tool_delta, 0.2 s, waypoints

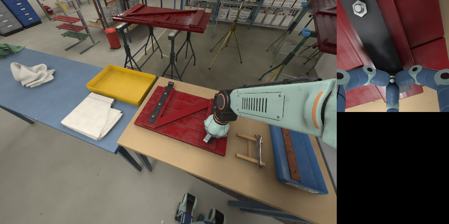R 197 531 242, 0 100 0, 31 0 -95, 7, tips 0 -13 132, 11 6 132, -9 5 132. Base. Camera 582, 0 81 58, 100 0 0

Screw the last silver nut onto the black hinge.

R501500501500500495493t500501500i499500500m501500500 B500500500
